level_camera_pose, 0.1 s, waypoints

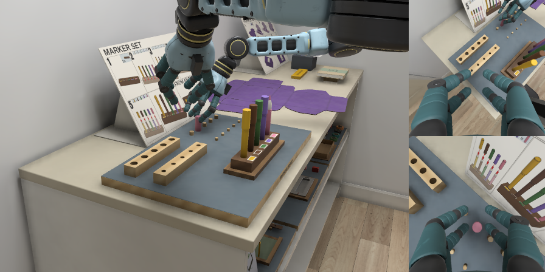R -18 375 1122, -52 84 -17, -32 0 95, 28, tips 19 -22 131, 19 22 131, -19 22 131, -19 -23 131. L -38 207 752, -17 84 51, 95 0 32, 19, tips 19 18 131, 19 -18 131, -19 -18 131, -19 18 131. Base. Camera 456, 1 37 93, 100 -3 0
R495594530448584483468500595028t500500500i500500500m500500500r500500500 L490552438483584551595500532019t500500500i500500500m500500500r500500500 B500500500

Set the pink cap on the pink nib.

R495595530448584483469500595028 B500499500
